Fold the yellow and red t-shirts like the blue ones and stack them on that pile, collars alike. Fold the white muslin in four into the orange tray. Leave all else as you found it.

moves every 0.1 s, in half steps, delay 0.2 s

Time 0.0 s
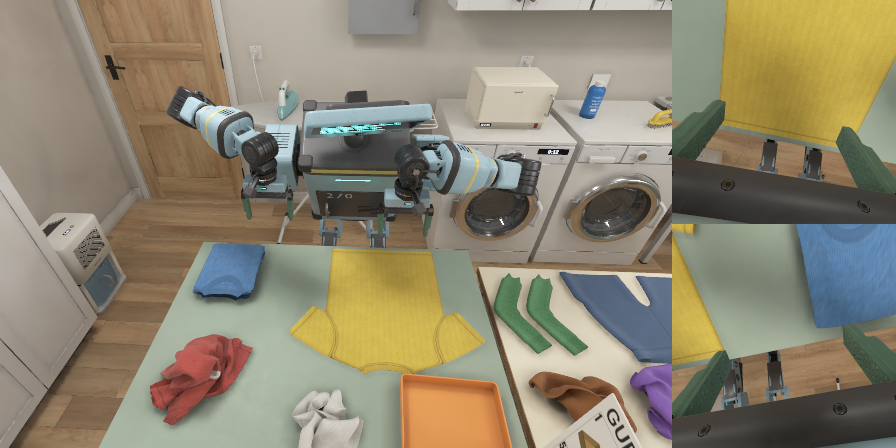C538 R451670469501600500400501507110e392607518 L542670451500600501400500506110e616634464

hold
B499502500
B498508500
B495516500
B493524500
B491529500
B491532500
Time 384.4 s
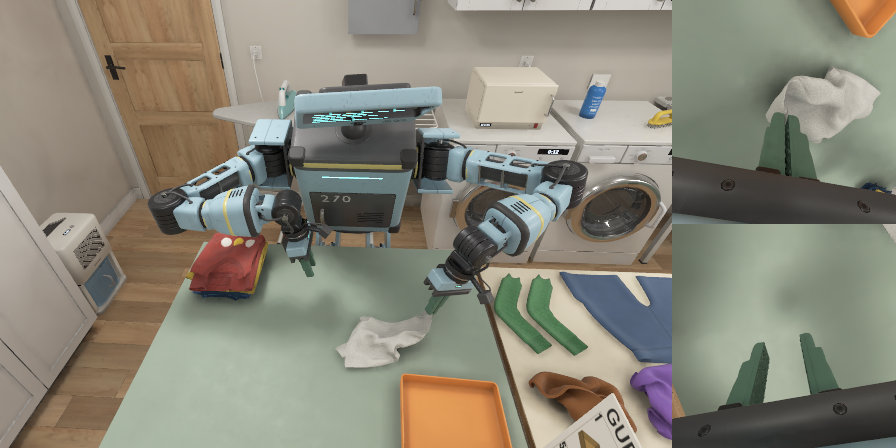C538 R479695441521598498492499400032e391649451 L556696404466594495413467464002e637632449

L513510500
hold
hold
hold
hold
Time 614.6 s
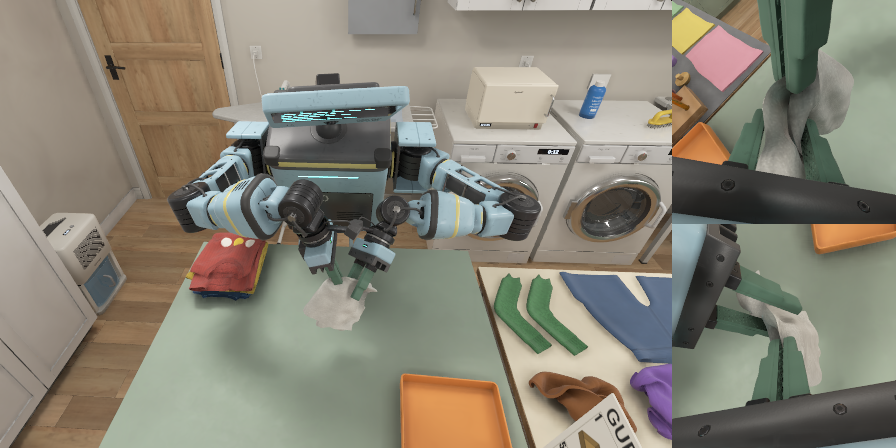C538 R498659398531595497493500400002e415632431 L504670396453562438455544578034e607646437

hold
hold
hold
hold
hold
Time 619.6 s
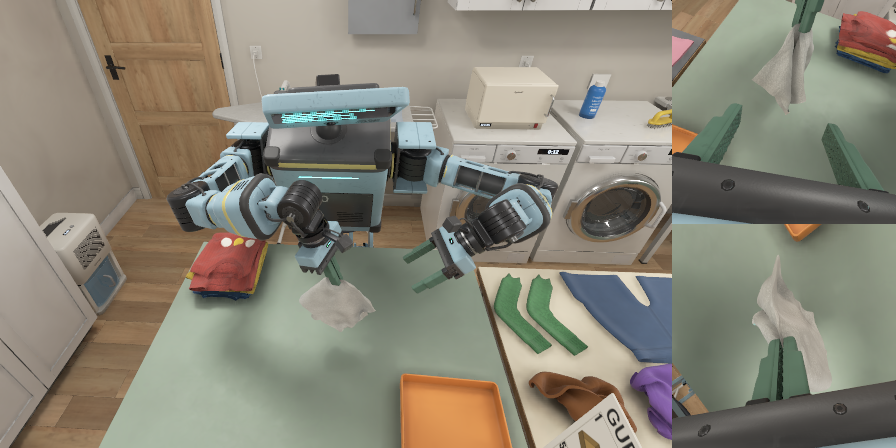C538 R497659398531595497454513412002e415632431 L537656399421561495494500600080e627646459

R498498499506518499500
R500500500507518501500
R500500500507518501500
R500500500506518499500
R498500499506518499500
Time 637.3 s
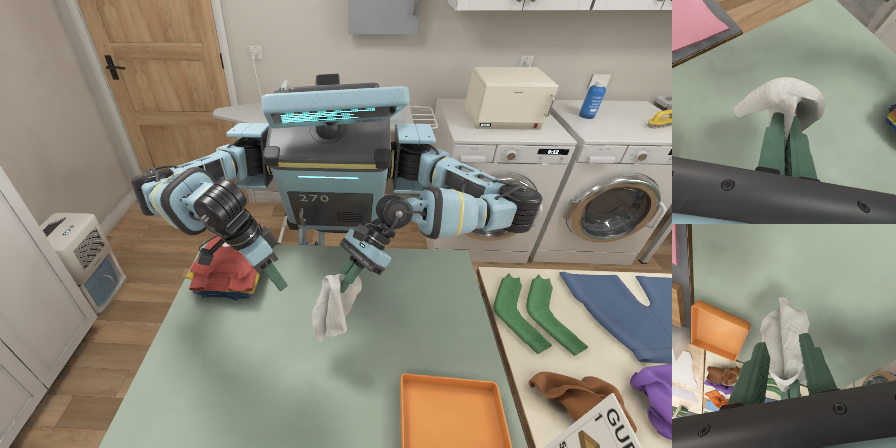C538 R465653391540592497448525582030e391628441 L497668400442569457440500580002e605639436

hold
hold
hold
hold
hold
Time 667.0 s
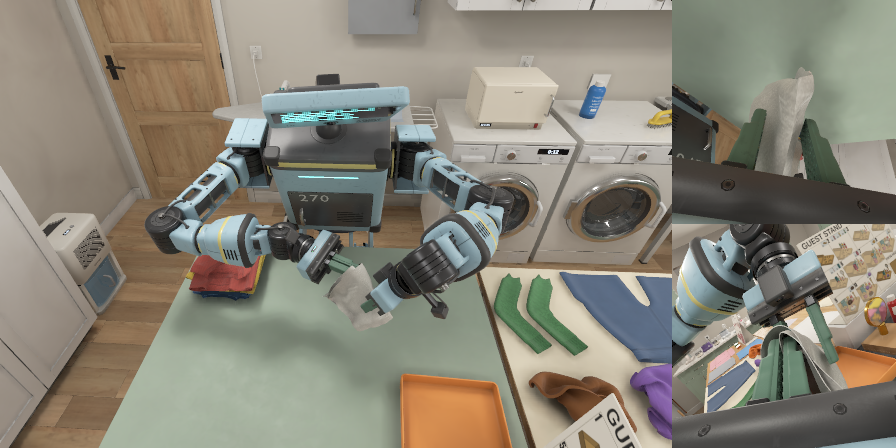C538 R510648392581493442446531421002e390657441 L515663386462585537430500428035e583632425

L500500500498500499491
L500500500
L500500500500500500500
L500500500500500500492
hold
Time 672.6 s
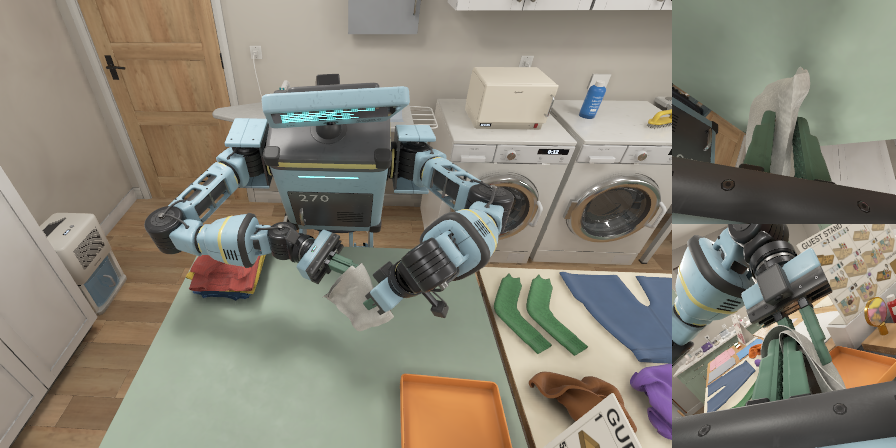C538 R510648392581493442446531421002e390657441 L515663386462585537430500428018e583632425

hold
L500500500500500500497
hold
hold
hold
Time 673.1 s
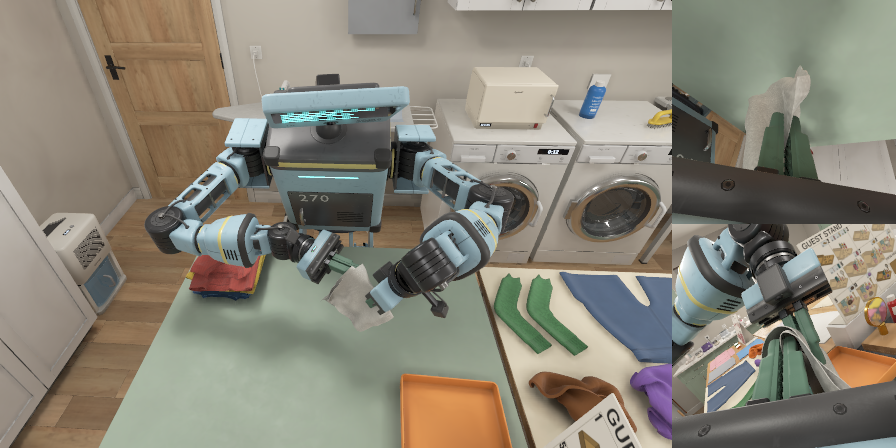C538 R510648392581493442446531421002e390657441 L515663386462585537430500428003e583632425

hold
hold
hold
hold
hold
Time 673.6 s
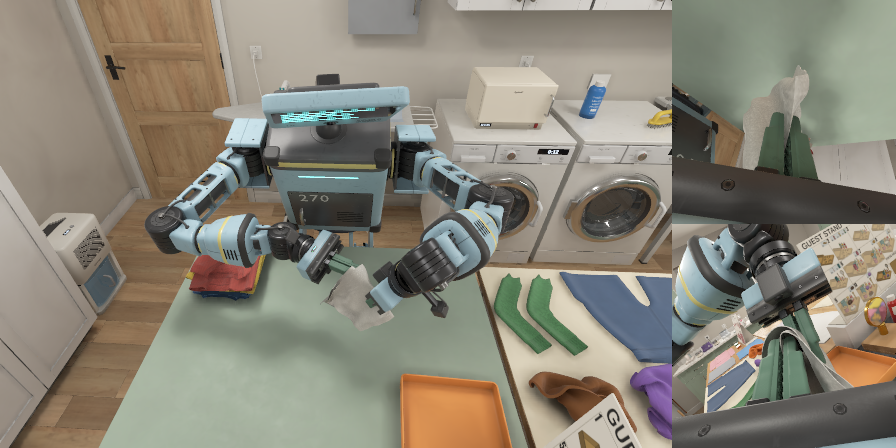C538 R510649392581493442446531421002e390657441 L515663386462585537430500428003e583632425

hold
hold
hold
hold
hold
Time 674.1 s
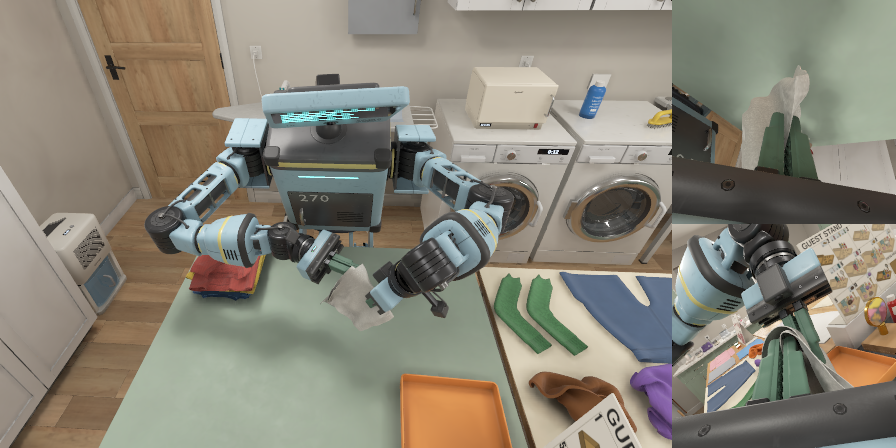C538 R510648392581493442446531421002e390657441 L515663386462585537430500428003e583632425

hold
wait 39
R500500500500500500506
hold
hold
hold
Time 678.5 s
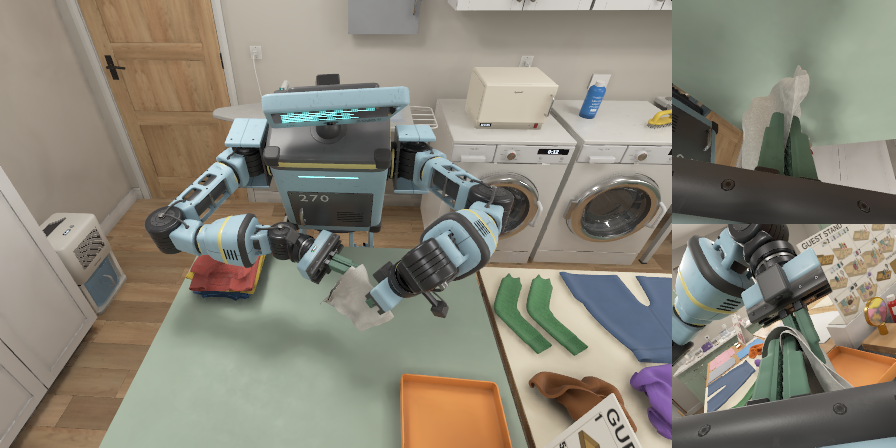C538 R510649392581493442446531421006e390657441 L515663386462585537430500428003e583632425

R500500500500500500507
hold
hold
hold
hold
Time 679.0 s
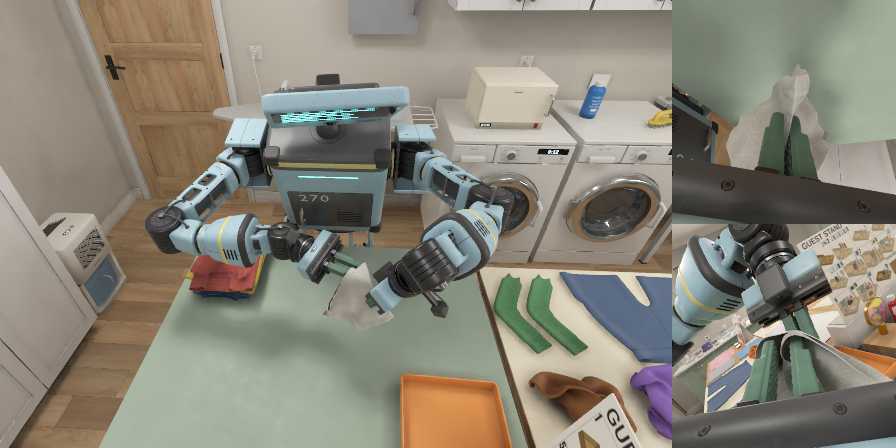C538 R510649392581493442446531421013e390657441 L515663386462585537430500428003e583632425

hold
hold
hold
hold
hold
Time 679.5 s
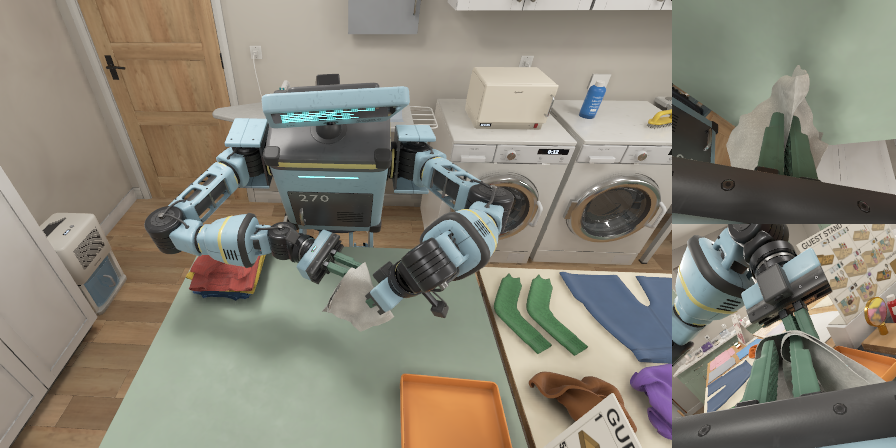C538 R510649392581493442446531421013e390657441 L515663386462585537430500428003e583632425

hold
hold
hold
hold
hold
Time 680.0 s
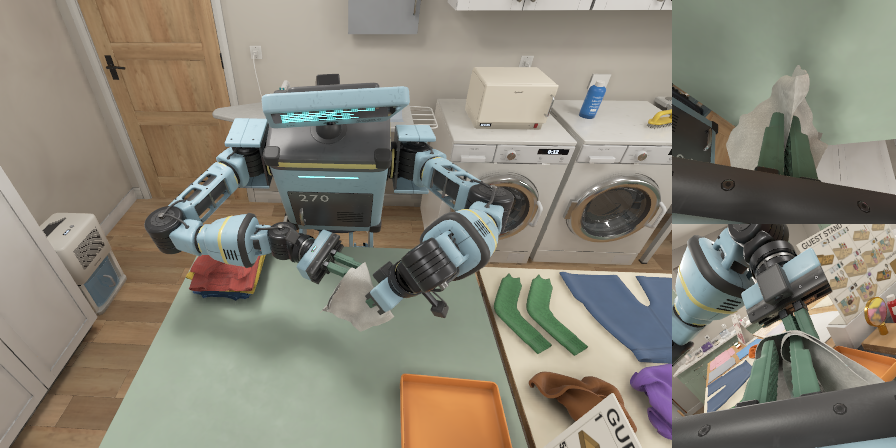C538 R510649392581493442446531421013e390657441 L515663386462585537430500428003e583632425

hold
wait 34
R495500504
R486502512
R475504519
R469506524
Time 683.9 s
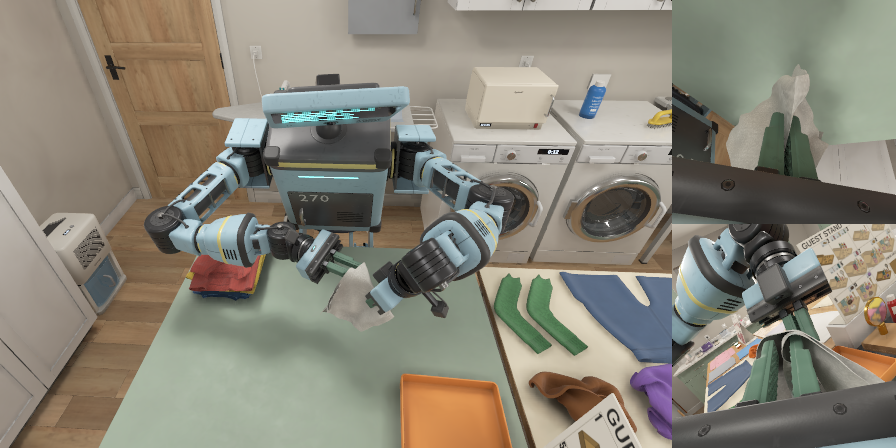C538 R509649393581493442446531421013e390657441 L515663386462585537430500428003e583632425

R461506528500500500503
R453504535
R462502529
R481502515
hold
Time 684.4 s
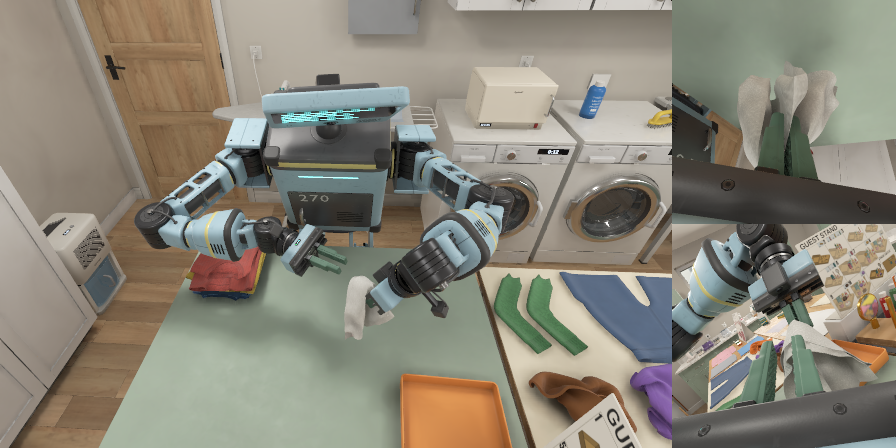C538 R499650400581493442446531422016e381659447 L515663386462585537430500428003e583632425

R501500498
hold
hold
hold
L503500500
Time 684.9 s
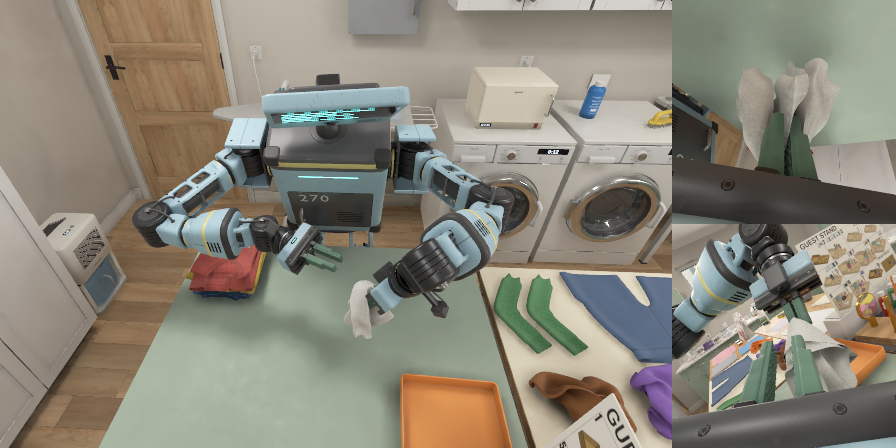C538 R498650401581493442446531421016e378659449 L515663386462585537430500428003e583632425

L509502495498504499500
L516502489496506499500
L520504487494508498500
L525504487491510498500
L529506482490512497500
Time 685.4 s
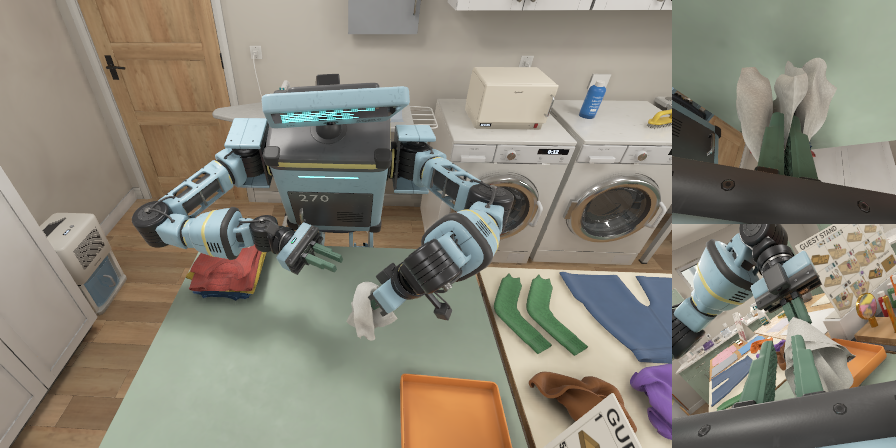C538 R498650401581493442446531421016e378659449 L517663385464586536428499430003e583632425

L533506480488512496500
L534508478488514493500
L537508478486514495500
L537510478486516495500e506494502
L541510476486516495500e508492503
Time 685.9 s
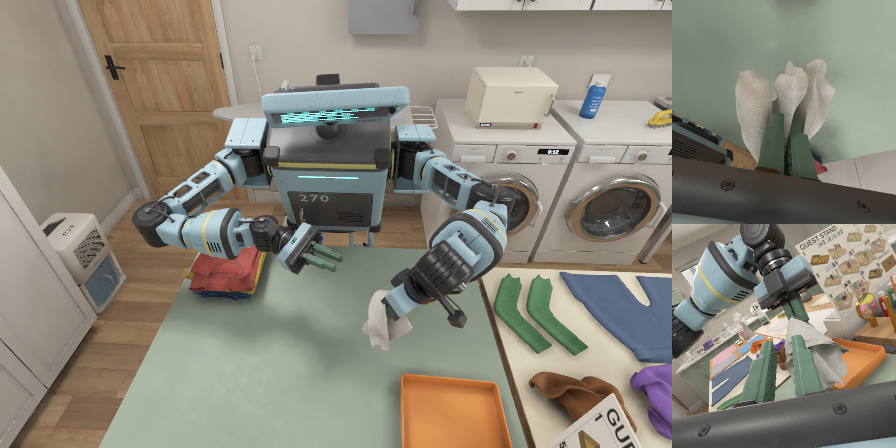C538 R498650401581493442446531421016e378659449 L525665380471591531420495440003e584631426

L542508475486518495500e508490506
L544506473485518496500e511494506
L545510471484518495500
L546512473485518493500
L546508473482518494500
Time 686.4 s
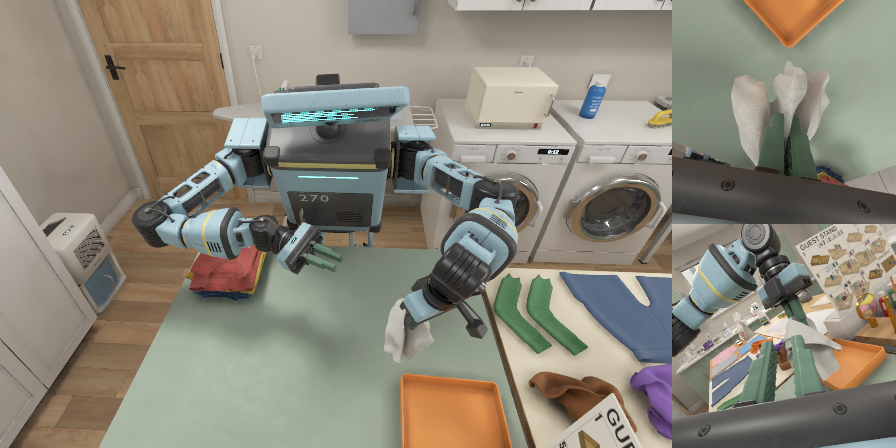C538 R498650401581493442446531421016e378659449 L537667373479595522412491454003e586630427

L546510473482518494500
L548510471484518495500
L548510471485518493500
L546512473485518493500
L545512471484520495500
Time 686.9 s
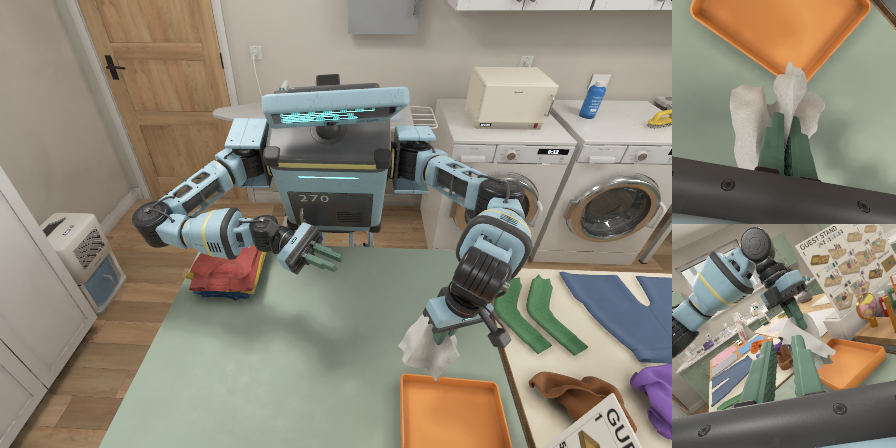C538 R498650401581493442446531421016e378659449 L549670365487599510405490471003e590630428

L545510471484518495500
L544508473484518495500
L544508476485518493500e520500510
L541510476485516493500e518498509
L538508477486514495500
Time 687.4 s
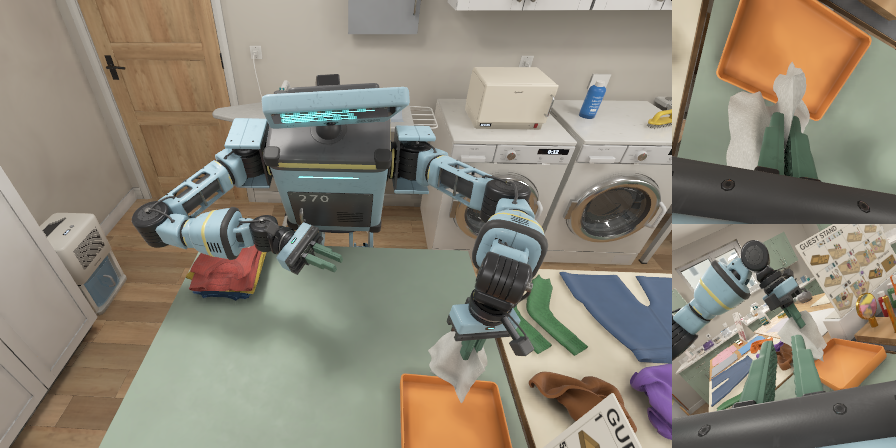C538 R498650401581493442446531421016e378659449 L562673358493600497401492489003e595632430

L536508477486514495500
L534508478488514496500
L533506480488514496500
L529506482490512497500
L527506485490510497500
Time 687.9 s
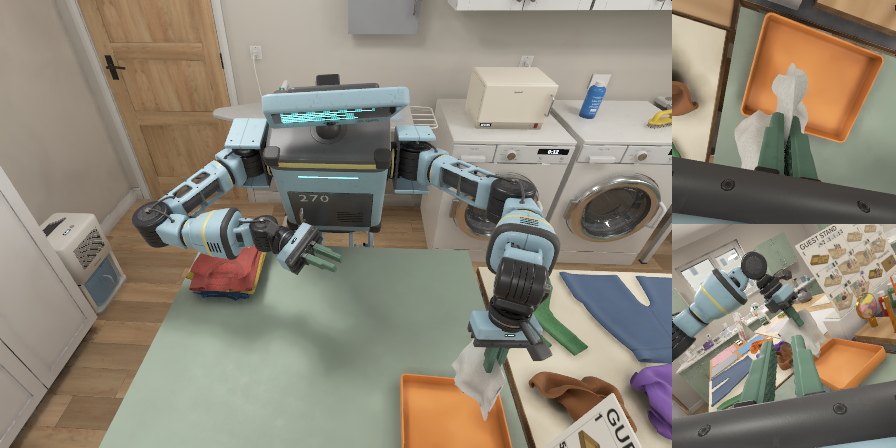C538 R498650401581493442446531421016e378659449 L572675352496599485400497503003e599632432

L524504486491508498500
L519504489494508498500
hold
hold
L500500500
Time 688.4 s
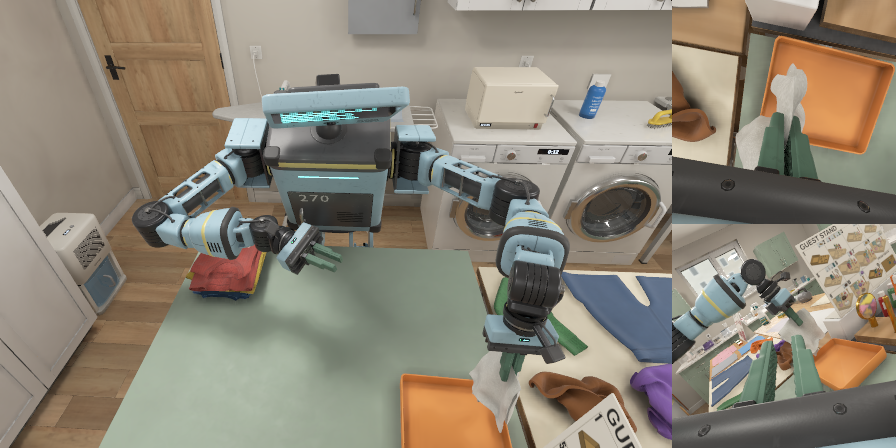C538 R498650401581493442446531421016e378659449 L578677349497598478401500512003e602634434

hold
hold
hold
hold
hold
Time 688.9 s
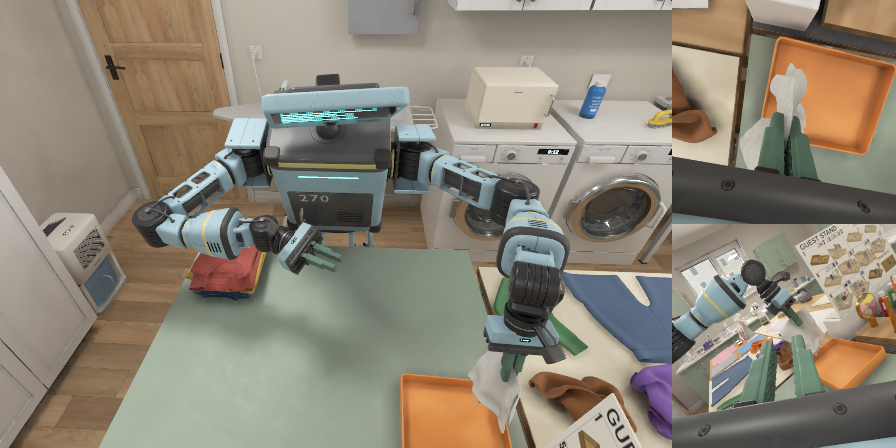C538 R498650401581493442446531421016e378659449 L578677348497598478401500512003e602634434

hold
hold
hold
hold
hold
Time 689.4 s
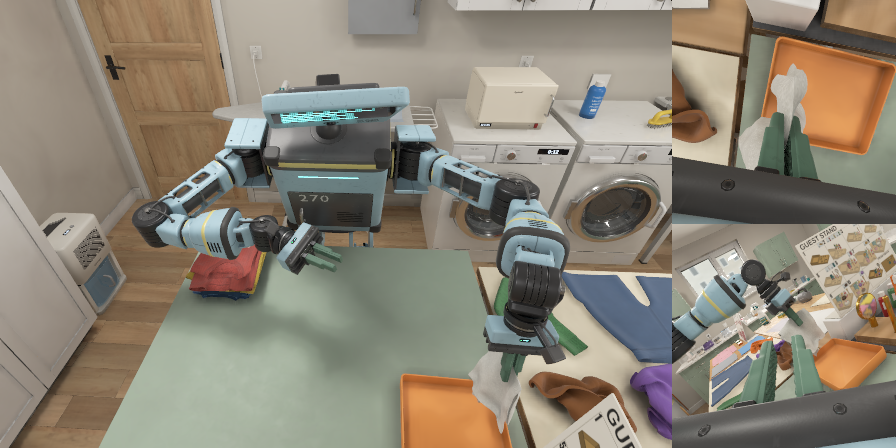C538 R498650401581493442446531421016e378659449 L578677348497598478401500512003e602634434

L520500490502500497500
L540502481505500494500
L547504478505500491500
L542504479506500489500
L538504484504500488500
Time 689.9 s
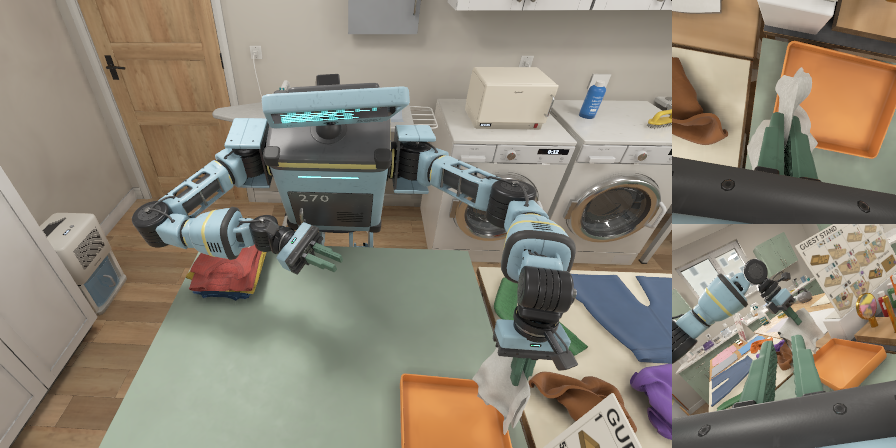C538 R498650401581493442446531421016e378659449 L584677346500598480401502512003e599634433

L534508486505500486500
L534514486504498485500
L531520486502498484500
L527524488503500482500
L519528492502500481500
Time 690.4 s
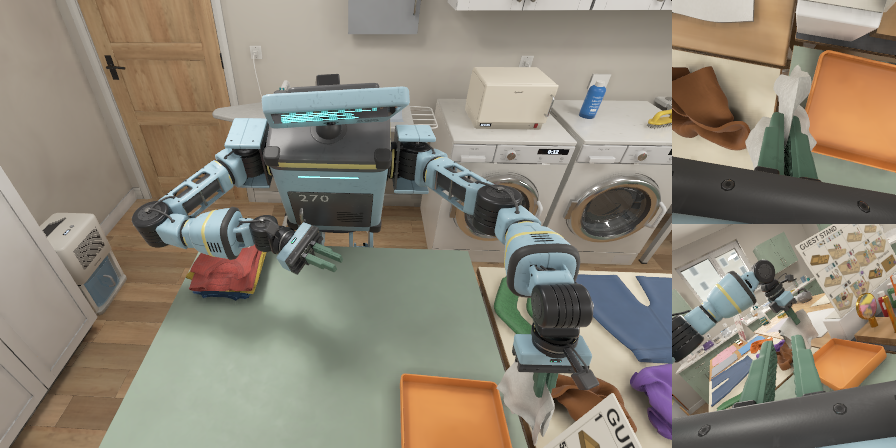C538 R498650401581493442446531421016e378659449 L593680342511598485402513511003e590634427

L506530495502500481500
L500528497499500482500
L491526498499500482500
L490524500499498482500e496504499
L482520501499500482500
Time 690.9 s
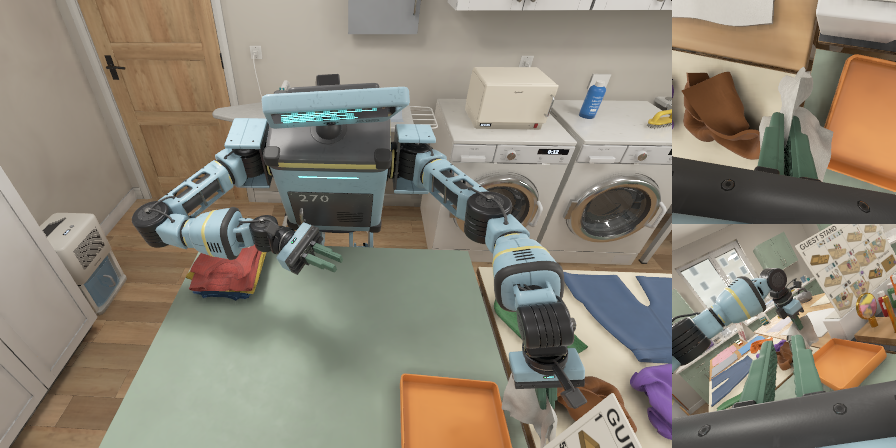C538 R498650401581493442446531421016e378659449 L596687340528595486405529512003e584638425

L476512502498500483500
L469510504498500483500
L465510503499500484500
L461510505498500486500
L458512505498500486500
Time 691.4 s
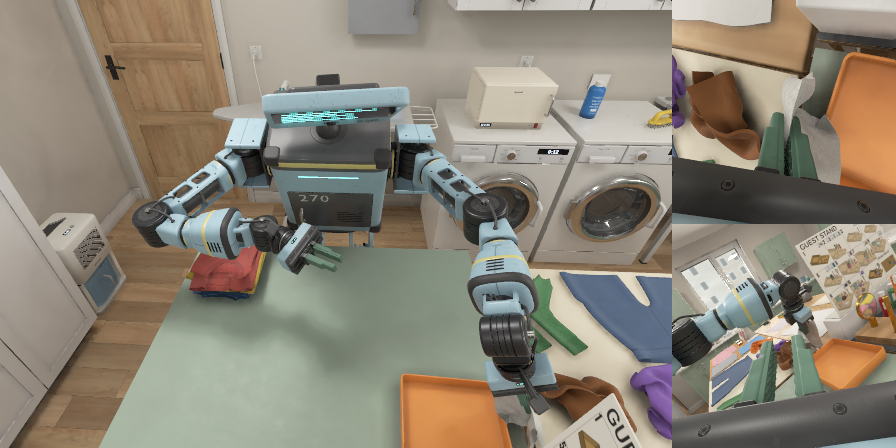C538 R498650401581493442446531421016e378659449 L590692341543589485411545511003e583639424

L461512505498500486500
L462514503500500487500
L462514503500500487500
L461514505498500486500
L461516505500500487500
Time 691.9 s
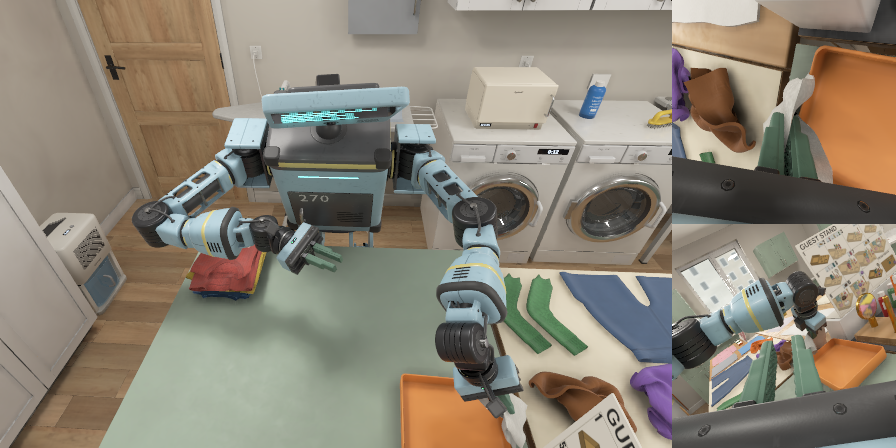C538 R498650401581493442446531421016e378659449 L580695342554583485418556510003e577640423

L461518505500500490500
L462520503499500492500e465510496
L464520505498500493500e468506496
L464522505499500494500
L464524505501500496500
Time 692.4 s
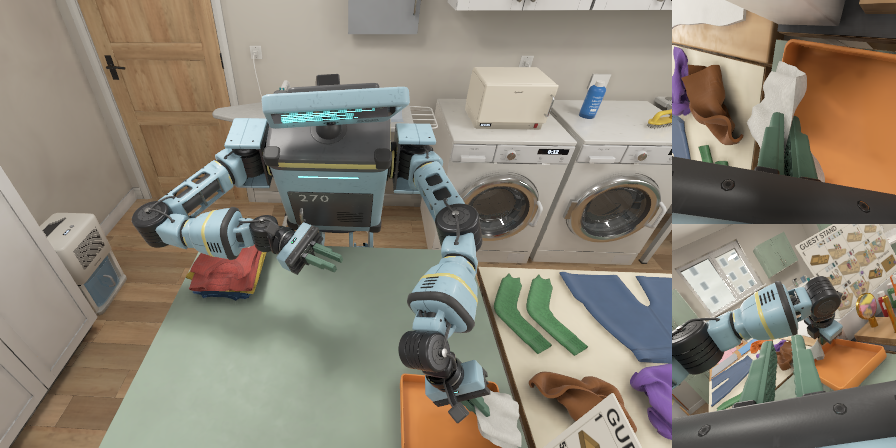C538 R498650401581493442446531421016e378659449 L569700343562577484424564510003e568644421

L466524504
L471520505500500497500
L482512504
hold
hold
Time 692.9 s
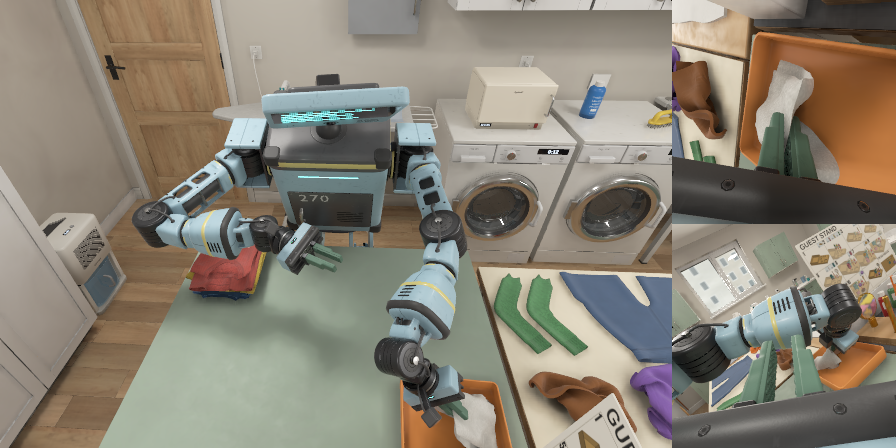C538 R498650401581493442446531421016e378659449 L560706344565574484426567510003e560647420

hold
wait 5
L486504502500500497500
L469510504
L462514506500500497500
L466514504498500496500
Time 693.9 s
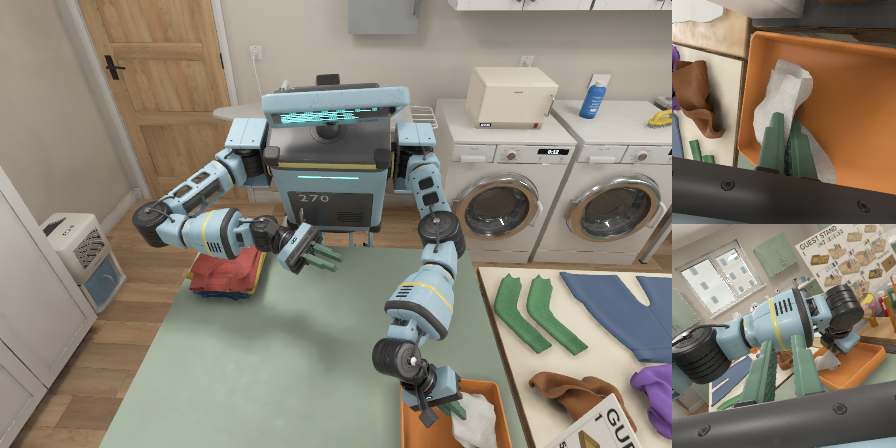C538 R498650401581493442446531421016e378659449 L559706344565574484426567510003e558648420

L475518503
L480518503500500497500
L487516500
L492516501
L497512500
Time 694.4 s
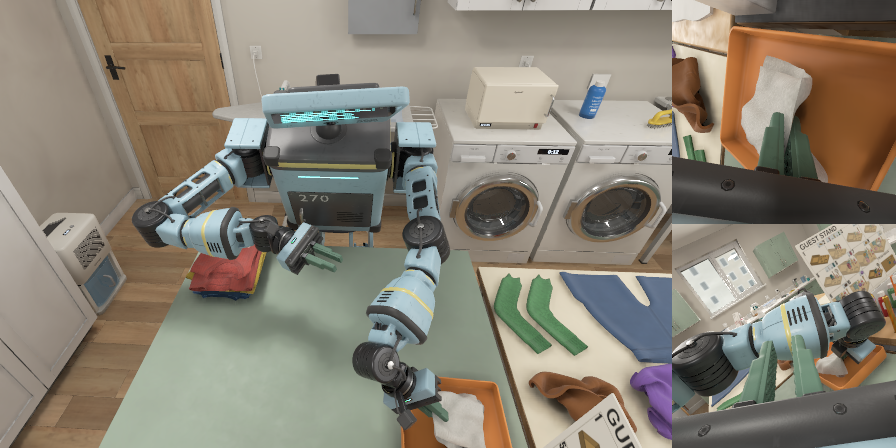C538 R498650401581493442446531421016e378659449 L551710345567572484428569509003e550652421

L500508500
L501506498
hold
hold
hold
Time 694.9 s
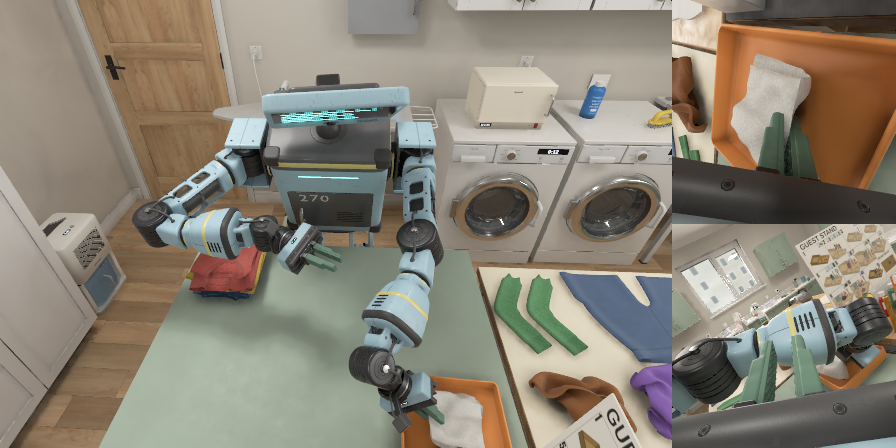C538 R498650401581493442446531421016e378659449 L550713345568572484429569509003e547655421

hold
L500500500500500500506
hold
hold
hold
L500500500500500500510
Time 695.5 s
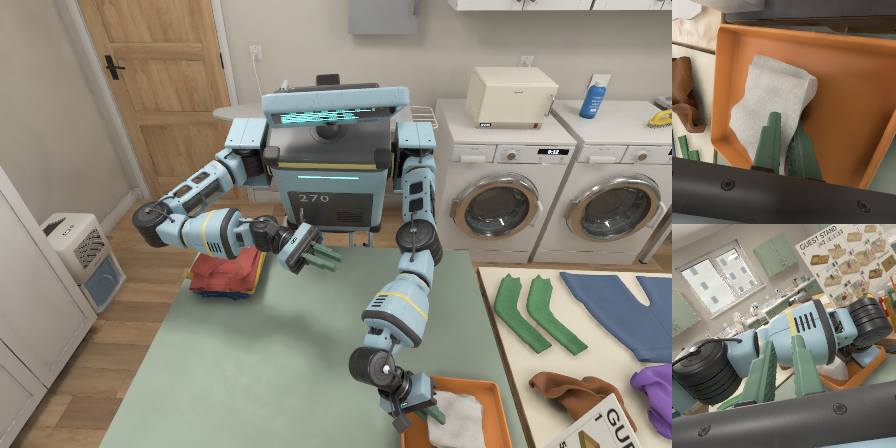C538 R498650401581493442446531421016e378659449 L550714345568572484429569509008e547655421

hold
hold
hold
L496496502
L488488503
L478480506
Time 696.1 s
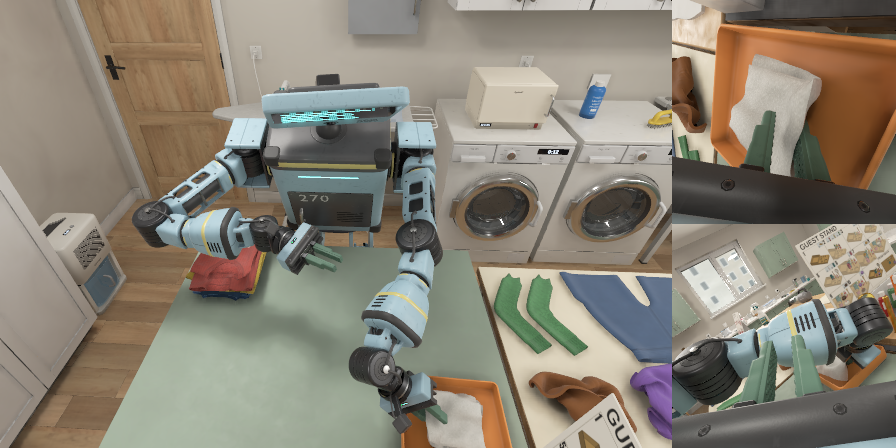C538 R498650401581493442446531421016e378659449 L550714345568572484429569509018e547655421

L472476506
L468474506
L464472507
L465470509500500500504
L465468509
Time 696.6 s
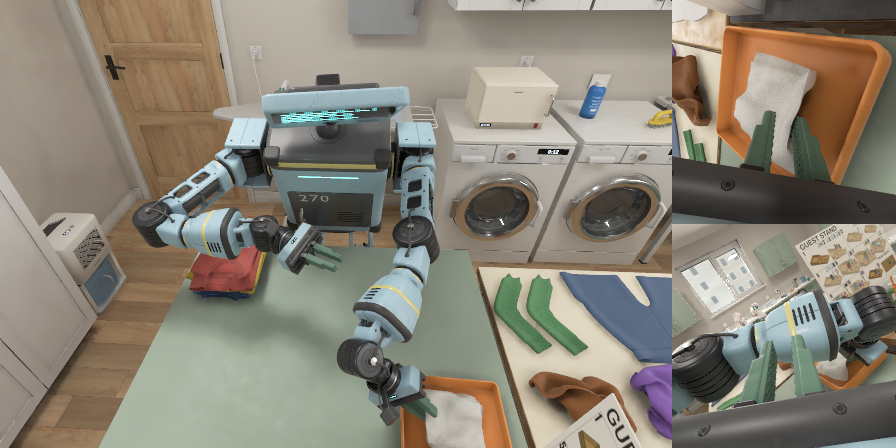C538 R498650401581493442446531421016e378659449 L543708347568572483429569509018e545652421

L472472506
L485484503
hold
hold
hold
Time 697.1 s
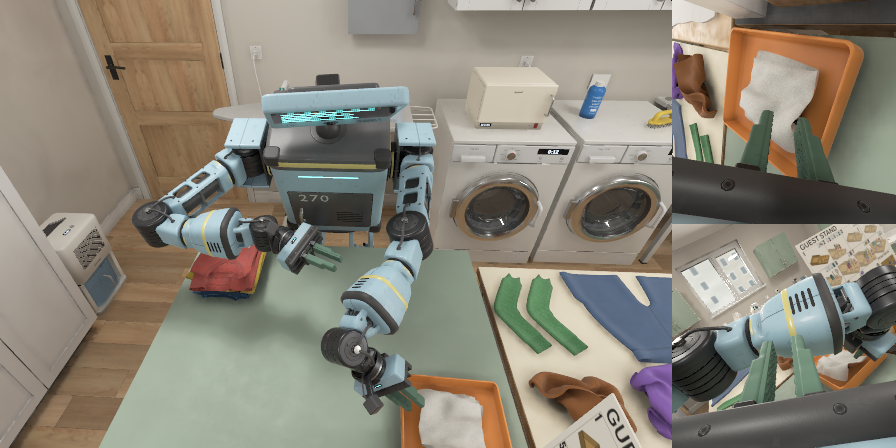C538 R498650401581493442446531421016e378659449 L537701348568572483429569509022e541649422

hold
R486504502504498508503 L502492501500500503503
R470510502507496518507e469436517 L503482502501500508507e529474495
R463512502508494522500e464418523 L508476506500500510500e543464493
R460514502510494523504e469416527 L510478510499500512503
R459514501510494523500e471412531 L513482513500502513500
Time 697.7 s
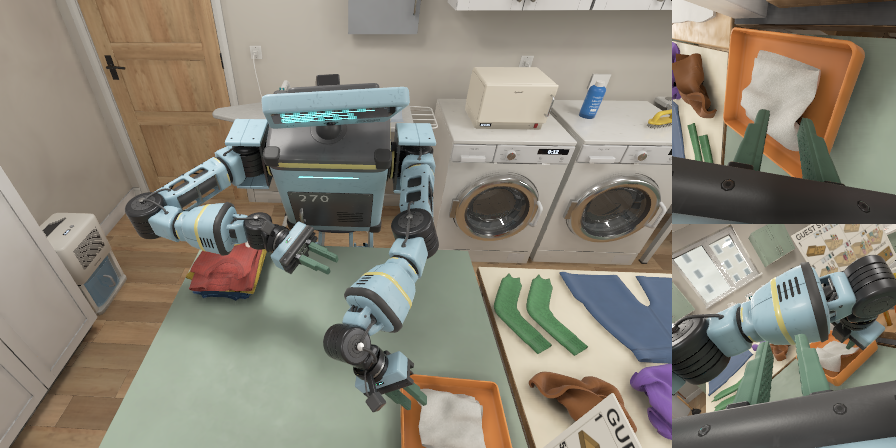C538 R494651402582502443445529421023e375653451 L537699348565574484426567510029e543646421

R458514503510494526505 L515482514501502516504
R455516503511494529500 L518484516501500516500
R452516503511494529505 L519482517501500516504
R452518503512494527500 L520486520501500516500
R450516502512494530505 L521488522499500517503
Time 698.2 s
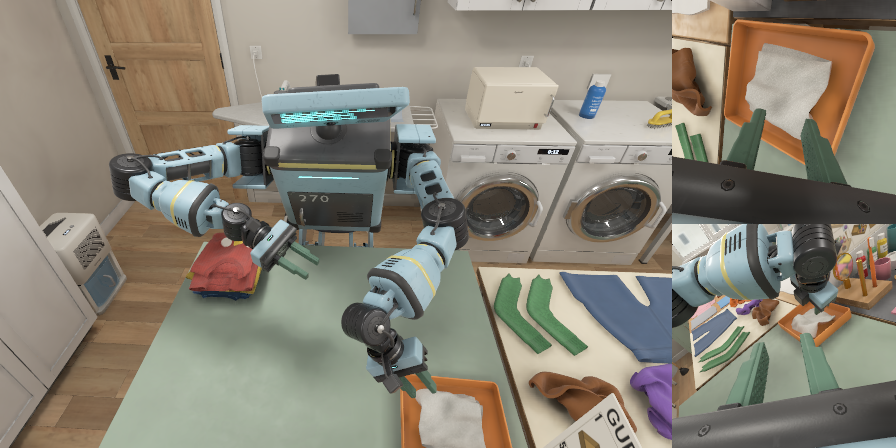C538 R482655402582526449444523421037e368628459 L541694352555582482418557510040e559639420

R450516502512494530500 L523488523499500517500
R450514502511496529500 L524490521499500517500
R468510503508498519500 L513494513
R486504499e515476507 L505498504
R497504498502500504500e500502497 L498500499502500501500
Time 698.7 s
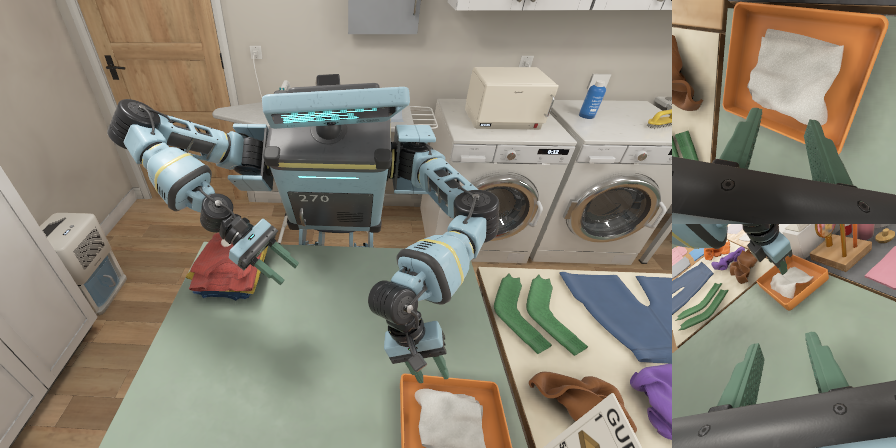C538 R469659403575549457443517420042e375599470 L547690358542589481411544510043e577635423

R498502499
L502500501500500500500
L502500501
R500500500500500500506e493510499 L500500500500500500504
R492504501502498504500e493506502 L503500502500500503500
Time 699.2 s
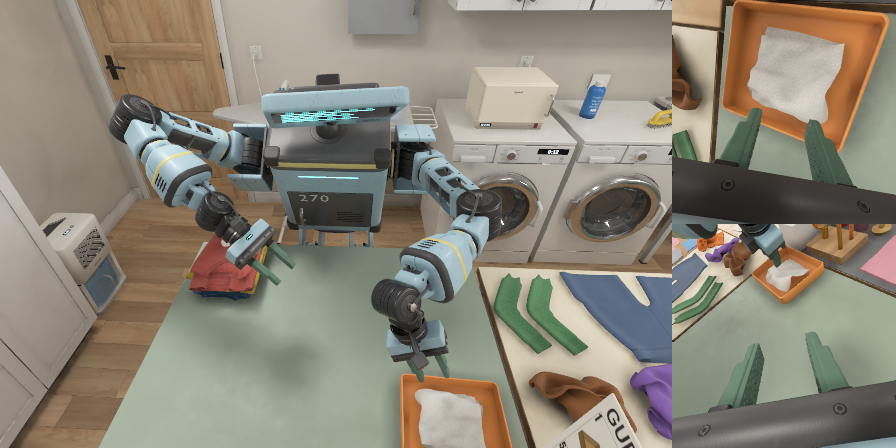C538 R469659403574552457442517420042e376596471 L547690358541589482411544510043e578635423

R476508502506496512500e498494509 L510496510499500507500
R468510503508496519505e496496512 L516492515499500512503
R460516502509496525500e490504510 L521494519499502514500
R450516499511496529505e491504508 L523494523499502517504
R444516500512496530500e494500508 L524492524501500518500
